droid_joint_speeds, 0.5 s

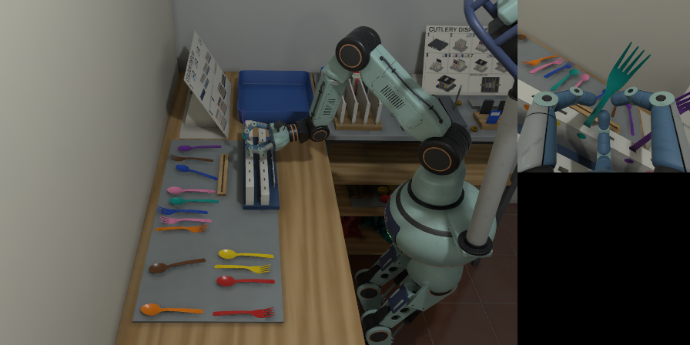R joints 36 44 119 -49 -75 103, 561 -204 1002, 97 18 -16, 18 -98 -3, 23, tips 0 -20 132, 17 10 132, -16 10 132. Torso joints 303. Base. Camera 530 1086 1973, -1 -76 -65, -100 0 2

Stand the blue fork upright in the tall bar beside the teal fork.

[0.13, -0.20, 0.17, -0.04, 0.04, -0.19, 0.83, 0.000, 0.000, 0.000, 0.000, 0.000, 0.000, 0.000, 0.000, 0.000, 0.000, 0.000, 0.000, 0.000]
